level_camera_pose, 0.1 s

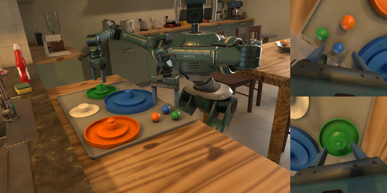R -276 361 1179, 0 100 0, -70 0 71, 74. L 62 393 887, 0 100 0, -86 0 50, 88. Base. Camera 454, -3 38 93, 100 7 0
R431590545500600500430500571074 L516598472500600500414500550088 B500500500

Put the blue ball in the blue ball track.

L516605472500600500413500550058
